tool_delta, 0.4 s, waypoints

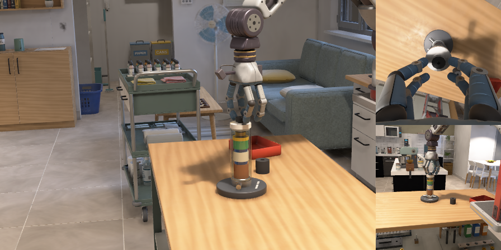R 145 358 1611, 0 100 0, -51 0 86, 38, tips 19 -27 146, 18 27 147, -18 27 147, -18 -27 146. Camera 572, -1 23 97, 100 3 0

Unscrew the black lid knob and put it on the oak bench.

R507486499500500606501t500499501i500500500m500499500r500500500
